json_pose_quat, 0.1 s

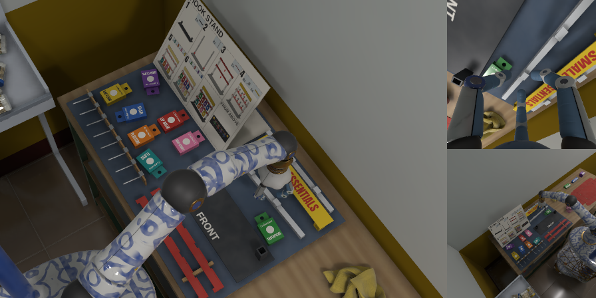R 643 72 108, -3 -2 -100, 99 15 -3, 38, tips 0 -28 146, 23 14 147, -23 13 147. Base. Camera 66 -430 1674, 30 38 -87, 84 -54 5
{"arm": {"position": [0.643, 0.072, 0.108], "rotation": [0.004, -0.651, -0.759, 0.016], "gripper": 0.038, "thumb": [0.000, -0.028, 0.146], "index": [0.023, 0.014, 0.147], "middle": [-0.023, 0.013, 0.147]}, "base": [0.000, 0.000, 0.000]}

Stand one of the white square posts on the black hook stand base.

{"arm": {"position": [0.664, 0.087, 0.076], "rotation": [0.002, -0.684, -0.730, 0.002], "gripper": 0.039, "index": [0.024, 0.014, 0.147], "middle": [-0.024, 0.014, 0.147]}}
